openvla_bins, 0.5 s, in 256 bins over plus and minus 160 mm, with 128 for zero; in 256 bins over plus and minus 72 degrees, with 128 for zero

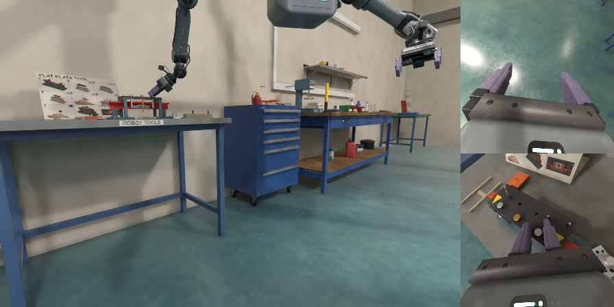R -448 -340 1309, -80 58 15, 7 -16 98, 27. L 645 -296 789, -47 71 -52, -73 2 68, 94. Base. Camera 869, -1 -99 -16

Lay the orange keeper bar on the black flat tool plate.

133 108 92 125 139 125 181 128 128 128 128 128 128 255 128 128 128
